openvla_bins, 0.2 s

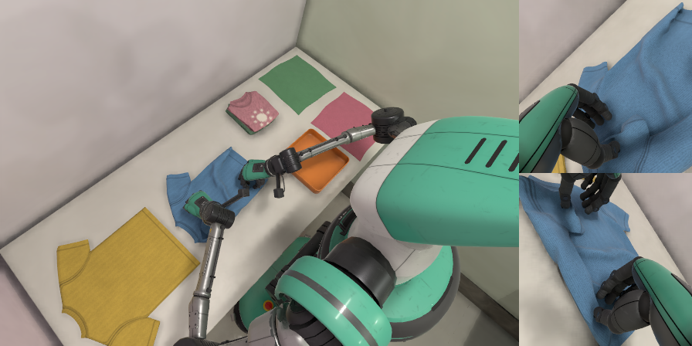R -29 45 1073, -8 45 89, -98 -18 0, 11, tips 15 34 125, 21 60 125, 4 60 125, -13 60 121, -28 62 109. L -179 123 1003, -9 46 88, 66 69 -30, 32, tips 15 -23 124, 21 -70 125, 4 -70 125, -13 -71 122, -27 -72 109. Base. Camera 992, 10 -46 -88

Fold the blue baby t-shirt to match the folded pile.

128 128 128 128 128 128 29 128 128 128 128 128 128 128 128 128 128 128 128 128 128 128 127 127 128 128 128 128 85 128 128 128 128 128 128 128 128 128 128 128 128 128 128 128 128 128 128
